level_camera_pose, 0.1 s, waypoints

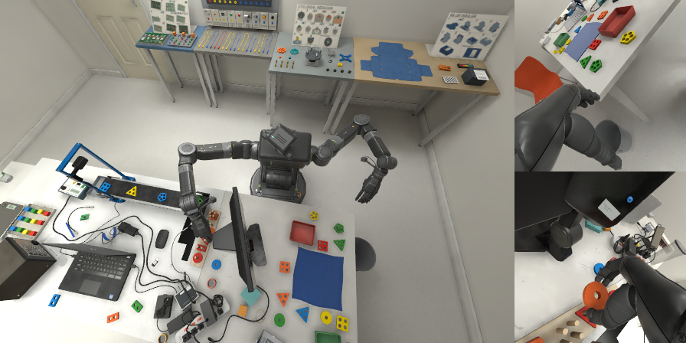R -283 1035 201, 0 100 -1, 39 0 -92, 45, tips 15 17 124, 24 77 125, 6 77 125, -10 43 56, -22 42 50. L 572 1090 435, 0 100 -1, 53 0 85, 96, tips 15 12 123, 21 -106 124, 4 -106 125, -13 -107 122, -28 -104 102. Base. Camera 1163, -3 88 47, 100 3 0
R429759300500600499539500408045t500500500i500500500m500500500r500500500l500500500 L643772359500600499553500585096t500500500i500500500m500500500r500500500l500500500 B500500500

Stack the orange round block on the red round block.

R427760297500600500540500408030t501516498i498492499m500492498 L643772359500600500553500585096 B501500500
